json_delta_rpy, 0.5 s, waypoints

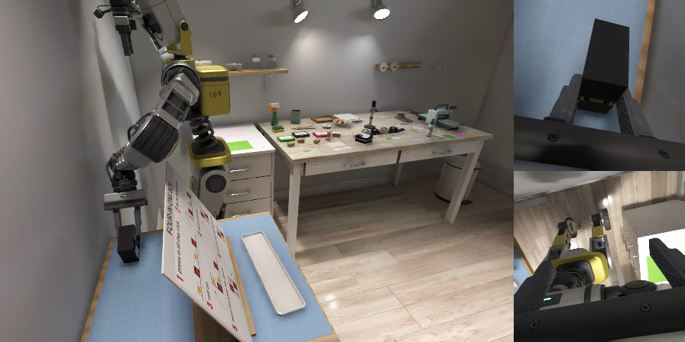R 228 -171 1310, 0 0 -100, 0 -100 0, 110. L 258 398 850, 2 57 -82, 100 -3 0, 40. Base. Camera 80 1128 1372, -25 -86 -44, -96 28 -1

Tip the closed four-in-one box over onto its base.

{"right": {"position": {"x": 0.2, "y": 0.1, "z": -0.1}}, "left": {"position": {"x": -0.8, "y": -22.3, "z": -21.5}, "rotation": {"roll": 21.1, "pitch": -0.6, "yaw": -0.1}, "grip": 0.34}, "base": {"forward": -0.2, "left": 0.0, "turn_left": 0.0}}
